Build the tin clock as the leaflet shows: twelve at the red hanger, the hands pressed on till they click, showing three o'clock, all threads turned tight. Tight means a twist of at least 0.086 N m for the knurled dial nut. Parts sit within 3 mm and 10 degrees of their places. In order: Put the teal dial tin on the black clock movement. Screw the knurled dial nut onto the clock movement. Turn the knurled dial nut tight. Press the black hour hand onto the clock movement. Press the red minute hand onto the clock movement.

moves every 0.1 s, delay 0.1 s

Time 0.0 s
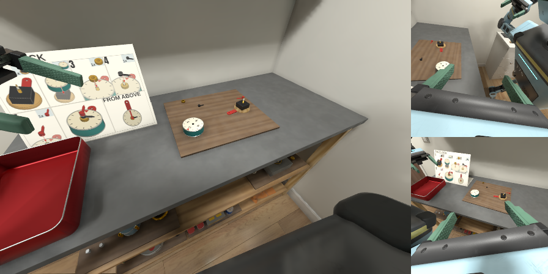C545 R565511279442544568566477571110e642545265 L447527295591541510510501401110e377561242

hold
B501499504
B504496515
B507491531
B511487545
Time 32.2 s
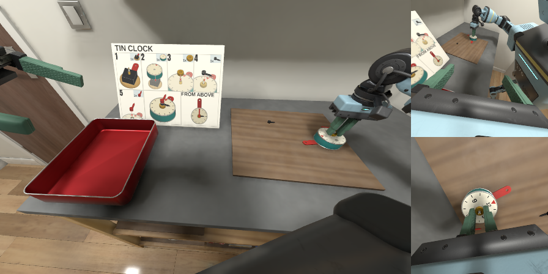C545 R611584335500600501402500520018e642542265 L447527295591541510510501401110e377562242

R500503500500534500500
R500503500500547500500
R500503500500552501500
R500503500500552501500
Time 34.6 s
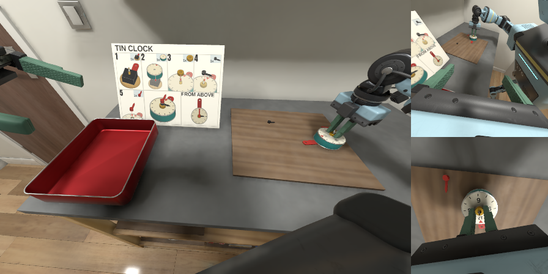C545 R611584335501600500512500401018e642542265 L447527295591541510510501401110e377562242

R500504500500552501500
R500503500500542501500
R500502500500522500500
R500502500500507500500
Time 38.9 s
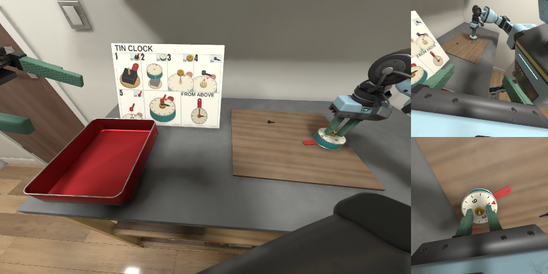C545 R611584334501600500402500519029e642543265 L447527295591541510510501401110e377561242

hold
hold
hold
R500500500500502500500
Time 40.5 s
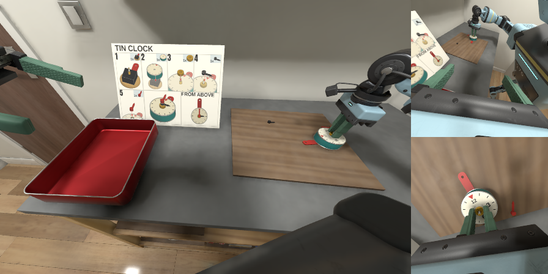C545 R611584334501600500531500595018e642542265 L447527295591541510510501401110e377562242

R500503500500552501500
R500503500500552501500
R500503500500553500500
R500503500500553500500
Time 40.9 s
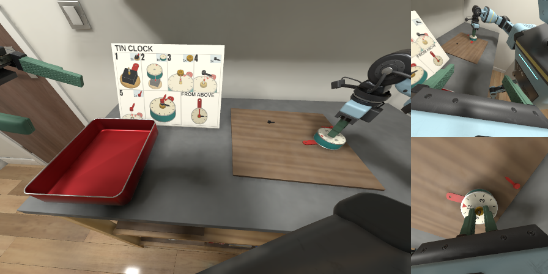C545 R611584335501600500589499546018e642542265 L447527295591541510510501401110e377562242

R500503500500552500500
R500503500500552500500
R500503500500553501500
R500503500500553501500
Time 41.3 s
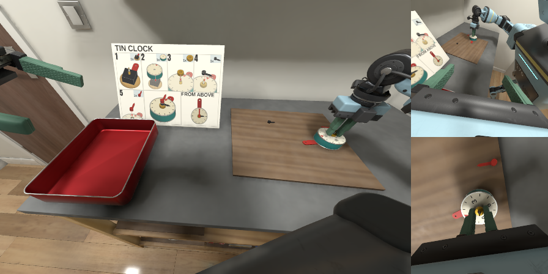C545 R611584335501600500596499471018e642542265 L447527295591541510510501401110e377562242

R500503500500552500500
R500503500500552500500
R500503500500553501500
R500503500500553501500
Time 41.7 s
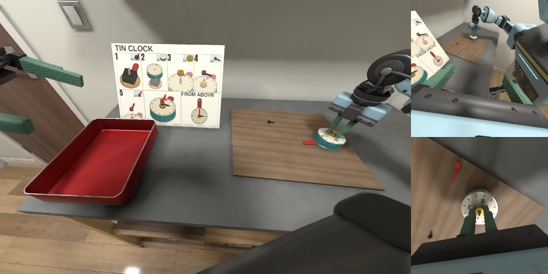C545 R611584335501600500549500413018e642542265 L447527295591541510510501401110e377562242

R500503500500553500500
R500503500500552500500
R500503500500552501500
R500503500500542501500
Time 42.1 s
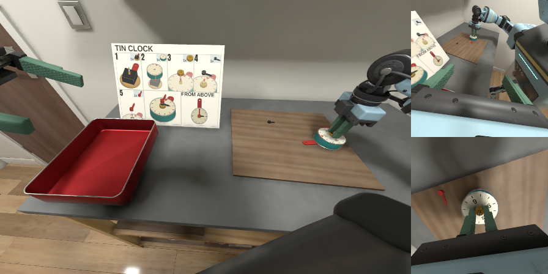C545 R611584334501600500474500404018e642542265 L447527295591541510510501401110e377562242

R500502500500522500500
R500501500500507500500
R500501500500502500500
hold
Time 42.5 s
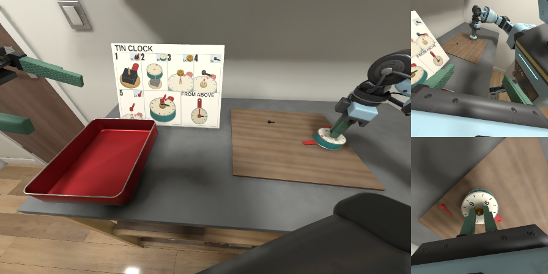C545 R611584334501600500447500415018e642542265 L447527295591541510510501401110e377562242

hold
R500501500500500500510
hold
hold
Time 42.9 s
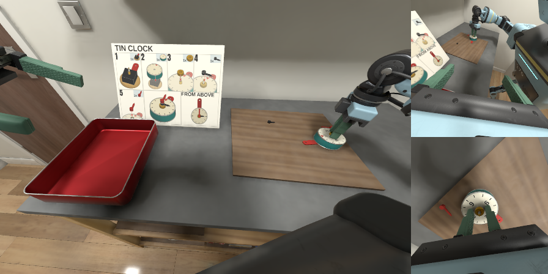C545 R611585334500600500446500416028e642543265 L447527295591541510510501401110e377561242

hold
R500500500500487500500
R500500500500465500500
R500500500500449500500
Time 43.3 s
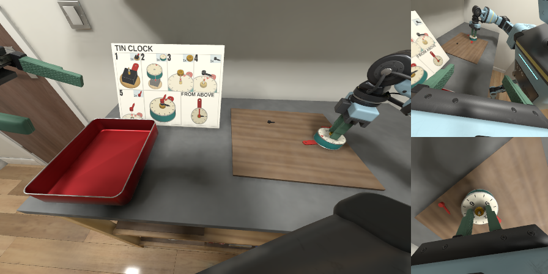C545 R611585334500600500459500409028e642543265 L447527295591541510510501401110e377561242

R500500500500444499500
R500500500500443499500
R500500501500443500500
R500500501500443500500
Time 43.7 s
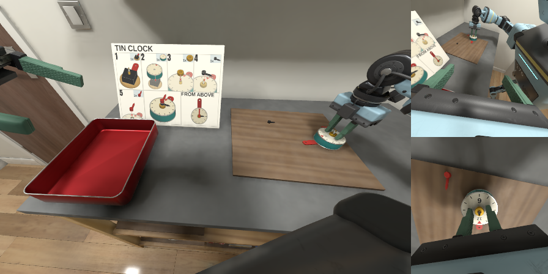C545 R611585334501600500540500408028e642543265 L447527295591541510510501401110e377562242

R500500500500443500500
R500500499500443499500
R500500500500443499500
R500500500500443500500
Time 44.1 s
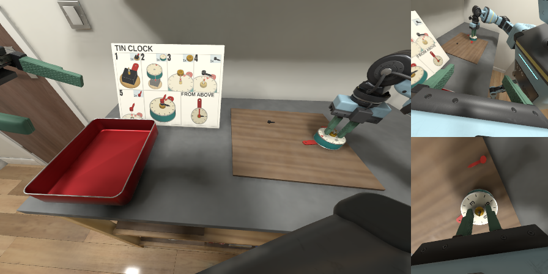C545 R611585334501600500595499469028e642543265 L447527295591541510510501401110e377561242

R500500500500443500500
R500500500500443500500
R500499500500443499500
R500499500500443499500
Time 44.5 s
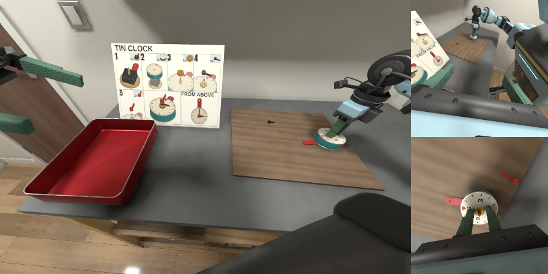C545 R611585334500600500586500551028e642543265 L447527295591541510510501401110e377561242

R500500500500443500500
R500500500499443500500
R500500500499443499500
R500500500500443499500
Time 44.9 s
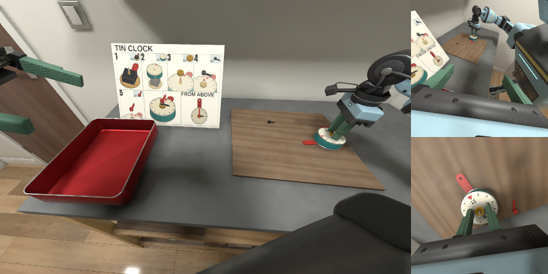C545 R611584334501600500518500598028e642543265 L447527295591541510510501401110e377562242

R500501500500443500500
R500500500500444500500
R500500500500444500500
R500500500499443500500
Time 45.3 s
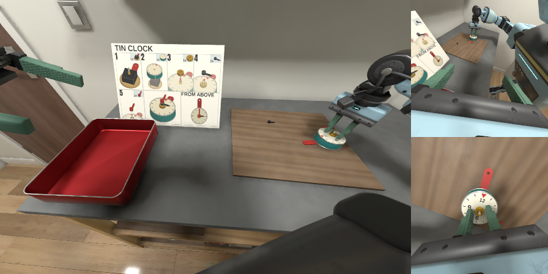C545 R611585334501600500439500579028e642543265 L447527295591541510510501401110e377561242

R501500500499443499500
R500499500500456499500
R500500500500478500500
hold
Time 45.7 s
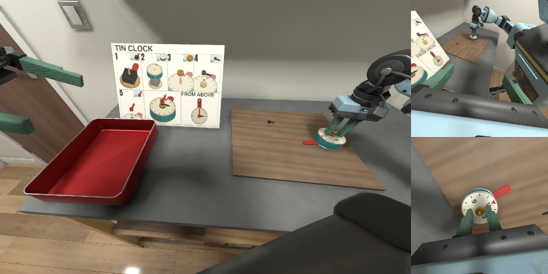C545 R611584334501600500402501520028e642542265 L447527295591541510510501401110e377561242

R500500500
hold
R500500500500500500471
hold
hold
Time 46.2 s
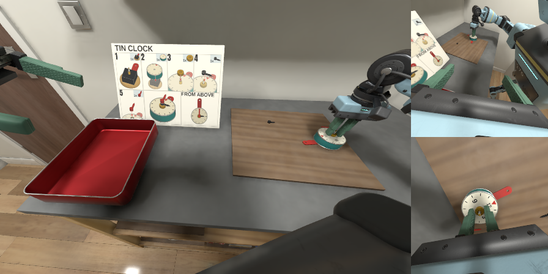C545 R611584334501600500402501519019e642542265 L447527295591541510510501401110e377562242

hold
R500501500500502500500
R500503500500504500500
R500504500500515500500
R500504500500534500500
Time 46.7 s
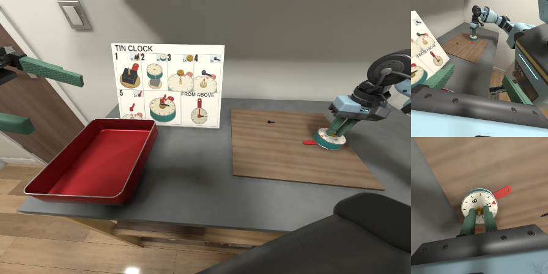C545 R611584335501600500402501521019e642542265 L447527295591541510510501401110e377562242

R500504500500547501500
R500504500500552501500
R500504500500553501500
R500504500500553500500
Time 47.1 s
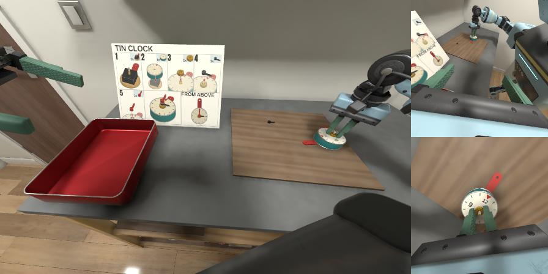C545 R611584335501600500432500573019e642543265 L447527295591541510510501401110e377562242

R500504500500552500500
R500504500500552501500
R500504500500552501500
R500504500500553500500
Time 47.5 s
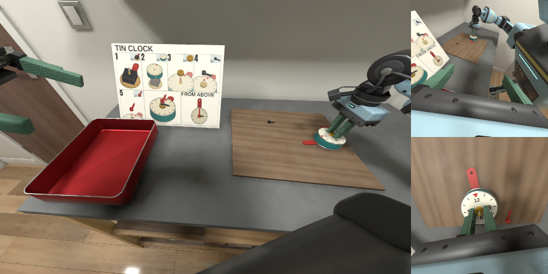C545 R611585334501600500503500600019e642543265 L447527295591541510510501401110e377562242

R500504500500553500500
R500504500500552500500
R500504500500552500500
R500504500500553500500
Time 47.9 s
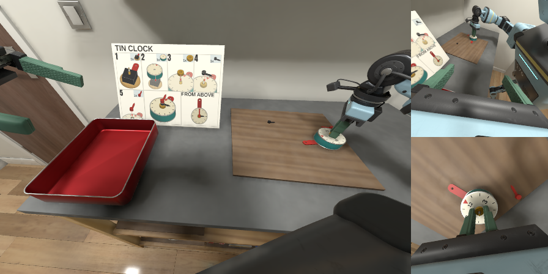C545 R611585334501600500572499570019e642543265 L447527295591541510510501401110e377562242

R500504500500553501500
R500504500500552501500
R500504500500552500500
R500504500500553500500
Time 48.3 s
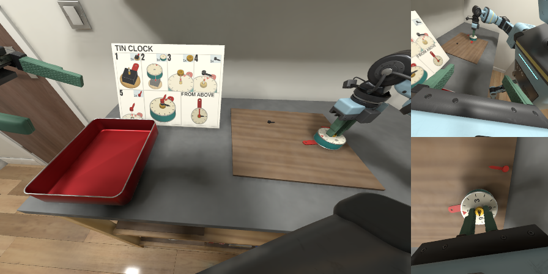C545 R611585334500600500600500500019e642544265 L447527295591541510510501401110e377562242

R500504500500553500500
R500504500500553501500
R500504500500552501500
R500504500500552501500
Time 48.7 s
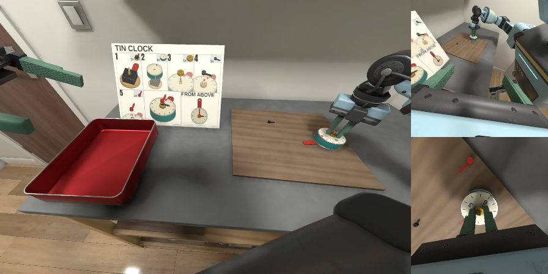C545 R611585334501600501571500430019e642544265 L447527295591541510510501401110e377562242

R500504500500553500500
R500504500499553500500
R500504500500552501500
R500504500500552501500
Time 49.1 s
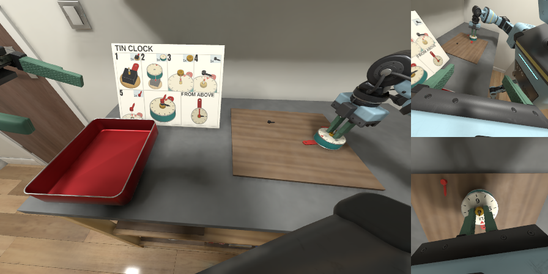C545 R611585335501600500502500400019e642543265 L447527295591541510510501401110e377562242

R500503500500542501500
R500503500499522500500
R500502500499507500500
R500502500500502500500
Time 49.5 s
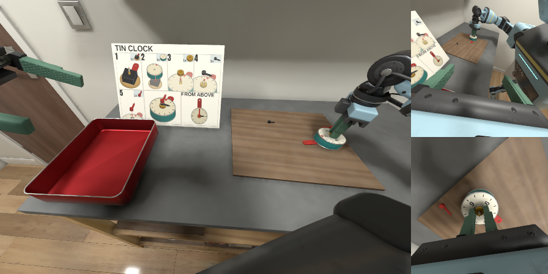C545 R611585335501600500448501415019e642543265 L447527295591541510510501401110e377562242

hold
hold
R500502500500500500510
hold
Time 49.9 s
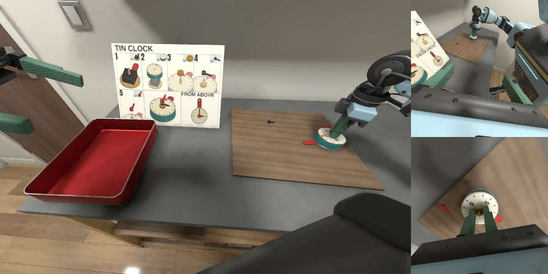C545 R611585334501600500446501416019e642544265 L447527295591541510510501401110e377562242

hold
hold
R500500500500496500500
R500500500500477500500
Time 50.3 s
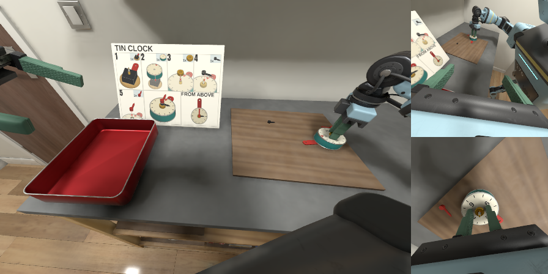C545 R611585334501600500446501416029e642544265 L447527295591541510510501401110e377561242

R500500500499456500500
R500499500499445500500
R500499500500443499500
R500500500501443500500
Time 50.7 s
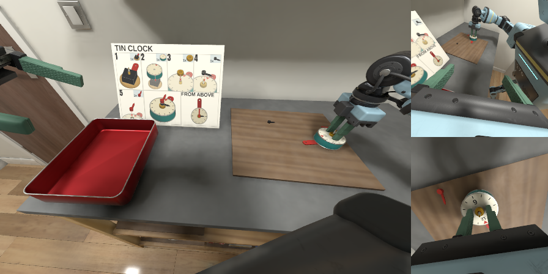C545 R611585334501600499498499400029e642542265 L447527295591541510510501401110e377561242

R500500501500443500500
R500500500500443499500
R500499500500443499500
R500500500500443500500
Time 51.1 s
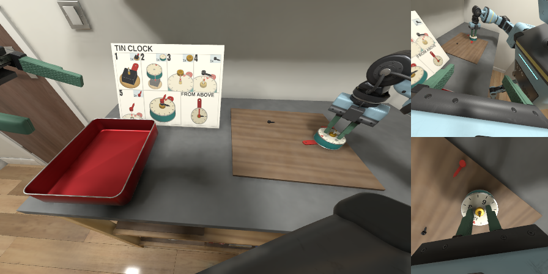C545 R611585334501600500574499433029e642543265 L447527295591541510510501401110e377561242

R501499500500443500500
R500500500500443500500
R500500500500443499500
R499500500500443499500
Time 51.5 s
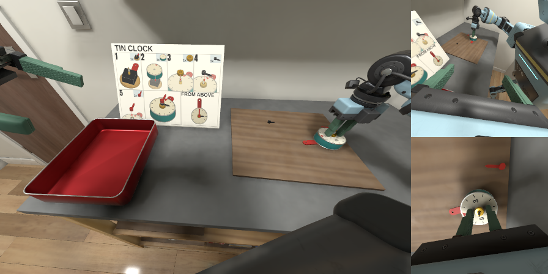C545 R611585334500600500599500511029e642545265 L447527295591541510510501401110e377561242

R500500500499443500500
R500499500499443500500
R500499500500443500500
R500500500500443500500
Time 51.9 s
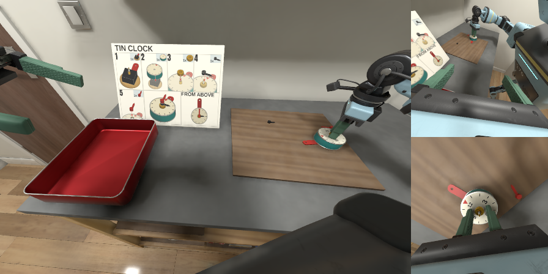C545 R611585334501600500558500582029e642542265 L447527295591541510510501401110e377562242

R500500500500443500500
R500499500500443499500
R500500500500443499500
R500500500500443500500
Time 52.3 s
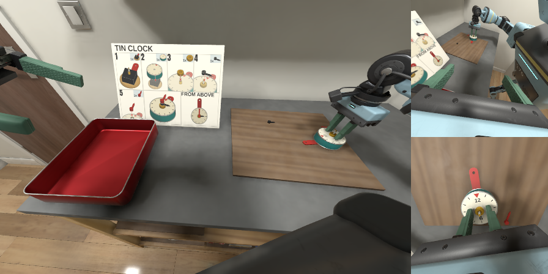C545 R611585334501600500477500597029e642543265 L447527295591541510510501401110e377561242

R500500500500443500500
R500499500500443500500
R500500500499447499500
R500500500500467499500
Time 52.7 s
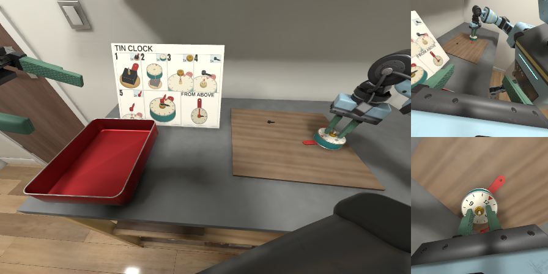C545 R611584334500600500411500546029e642544265 L447527295591541510510501401110e377561242

R500500500500488500500
hold
hold
R500500500500501500471
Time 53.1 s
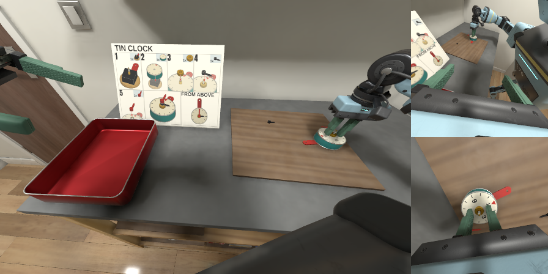C545 R611584334501600500402501518029e642543265 L447527295591541510510501401110e377561242

hold
R500500500500500500500
hold
hold
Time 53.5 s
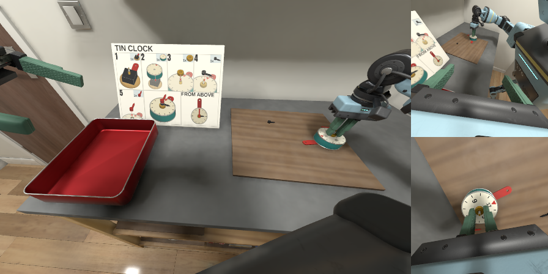C545 R611584334501600500402501519018e642543265 L447527295591541510510501401110e377562242

R500503500500502500500
R500505500500508500500
R500506500500525500500
R500506500500542500500
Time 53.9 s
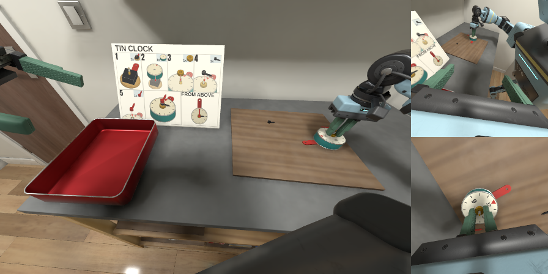C545 R611584335501600501404500528018e642543265 L447527295591541510510501401110e377562242

R500506500499551501500
R500506500499553501500
R500506500500553501500
R500506500500553500500
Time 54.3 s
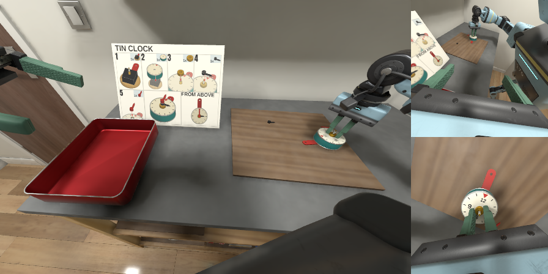C545 R611585335501600500448500585018e642543265 L447527295591541510510501401110e377562242

R500506500500553501500
R500506500500552501500
R500506500499552501500
R500506500499553500500
